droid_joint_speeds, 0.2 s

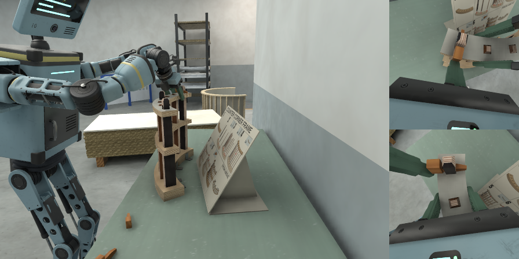R joints 88 4 -53 65 -108 82 -16, 591 56 304, 22 53 -82, 92 -38 0, 56. L joints 114 37 -95 95 -94 64 31, 574 129 317, 47 -28 -84, -51 -86 0, 0. Torso joints 508. Base. Camera 777 -1068 471, -9 96 -27, 100 9 -2

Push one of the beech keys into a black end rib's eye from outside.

[-0.01, 0.01, 0.00, 0.06, 0.02, 0.02, -0.01, 0.58, -0.01, -0.06, 0.00, -0.07, 0.00, -0.01, -0.02, 1.00, 0.000, 0.000, 0.000, 0.00]
